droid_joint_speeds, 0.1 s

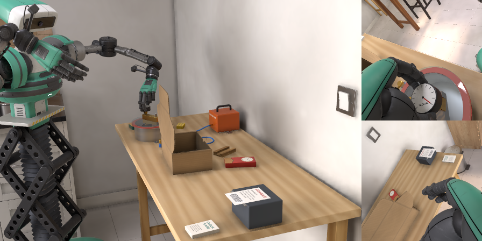R joints 16 70 30 114 -89 84 -93, 439 -350 456, 36 82 -45, 77 -53 -35, 96, tips 15 -12 123, 21 106 124, 4 106 125, -13 107 122, -28 104 102. L joints 97 69 -107 96 128 -65 -74, 431 257 141, -3 -1 -100, -2 100 -1, 42, tips 16 -19 124, 24 -76 126, 7 -75 125, -10 -43 56, -22 -42 51. Torso joints 356. Base. Camera 1157 -1574 659, -28 92 -29, 96 28 -4

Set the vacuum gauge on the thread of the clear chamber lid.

[-0.05, -0.06, 0.03, 0.03, -0.04, 0.01, -0.01, 0.00, 0.000, 0.000, 0.000, 0.000, 0.000, 0.000, 0.000, 0.000, 0.000, 0.000, 0.000, 0.000, 0.000, 0.000, 0.000, -0.06, -0.88, -0.05, -0.88, 0.04, -1.32, -1.80, 0.72, 0.000, 0.000, 0.000, 0.000, 0.000, 0.000, 0.000, 0.000, 0.000, 0.000, 0.000, 0.000, 0.000, 0.000, 0.000, 0.016, 0.000, 0.000, 0.00]
